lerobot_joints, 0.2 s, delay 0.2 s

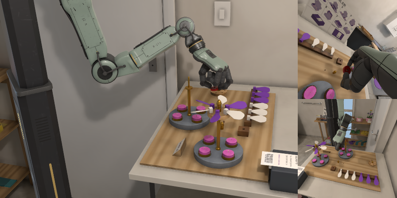R joints 20 7 112 -28 -92 32, 517 -248 1019, -8 -6 -99, 49 -87 1, 13, tips 23 33 129, 24 77 130, 8 53 78, -14 50 69. Torso joints 801. Base. Camera -269 -1365 1622, 38 83 -42, 90 -44 -6
{"j1.pos": 19.7, "j2.pos": 6.8, "j3.pos": 112.2, "j4.pos": -27.6, "j5.pos": -91.5, "j6.pos": 31.5, "grip.pos": 12, "thumb_x.pos": 22.7, "thumb_y.pos": 32.6, "thumb_z.pos": 129.4, "index_x.pos": 23.9, "index_y.pos": 77.2, "index_z.pos": 129.9, "middle_x.pos": 8.1, "middle_y.pos": 53.0, "middle_z.pos": 77.9, "ring_x.pos": -13.6, "ring_y.pos": 50.2, "ring_z.pos": 69.3, "t1.pos": 800.9, "forward.pos": 0.0, "left.pos": 0.0, "turn_left.pos": 0.0}

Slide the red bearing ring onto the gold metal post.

{"j1.pos": 11.8, "j2.pos": 3.2, "j3.pos": 127.0, "j4.pos": -30.9, "j5.pos": -104.0, "j6.pos": 30.2, "grip.pos": 0, "thumb_x.pos": 22.8, "thumb_y.pos": 35.5, "thumb_z.pos": 127.8, "index_x.pos": 23.9, "index_y.pos": 73.8, "index_z.pos": 128.6, "middle_x.pos": 8.1, "middle_y.pos": 52.6, "middle_z.pos": 78.5, "ring_x.pos": -13.6, "ring_y.pos": 50.2, "ring_z.pos": 69.2, "t1.pos": 800.8, "forward.pos": 0.0, "left.pos": 0.0, "turn_left.pos": 0.0}
